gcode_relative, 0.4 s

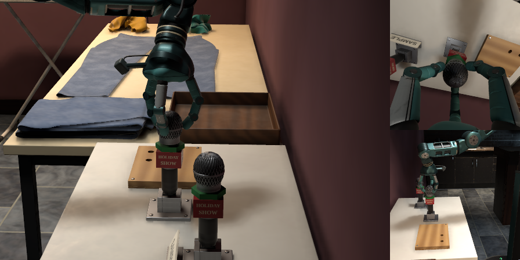R 564 -162 192, 0 0 -100, 60 80 0, 48, tips 0 -31 152, 28 16 152, -28 16 153. Base. Camera 157 -1304 605, 35 87 -33, 93 -37 1

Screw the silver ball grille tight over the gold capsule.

G91 G1 X0.3 Y0.0 Z-0.5 A3.8 B-2.6 C31.4 S57.0
M100 (thumb) 0.0 -5.1 0.3
M100 (index) 3.0 1.9 0.2
M100 (middle) -4.5 3.2 0.1
